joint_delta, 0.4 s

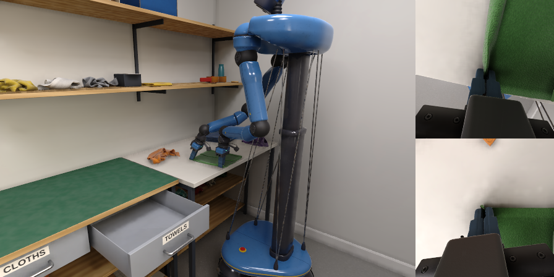R joints -47 26 47 -17 -53 42, 499 163 819, 41 10 -91, 23 -97 0, 5. L joints -22 -28 109 -3 -77 26, 262 153 816, 10 1 -99, 6 -100 -1, 6. Torso joints 796. Base. Camera -592 1381 1383, 60 -76 -25, -79 -62 1

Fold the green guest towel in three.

R517460614538436467499 L466501546493443531501 B500500500
